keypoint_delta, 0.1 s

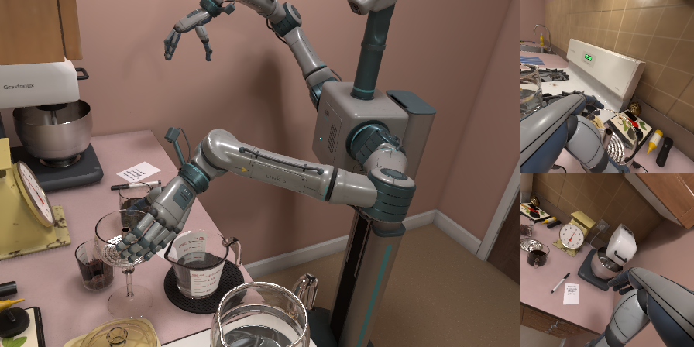R -171 377 1251, 0 100 0, -96 0 -29, 93, tips 15 -10 122, 21 103 119, 4 105 123, -13 105 119, -28 101 98. L -198 525 652, -79 61 -5, -7 -1 100, 93, tips 15 4 122, 21 -111 114, 4 -111 118, -13 -109 117, -28 -105 96. Camera 1631, 5 51 86, 100 -9 0

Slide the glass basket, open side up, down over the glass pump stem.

R500500500 L501522501499500492498500507t500489501i500502501m500504500r501505502l500500500
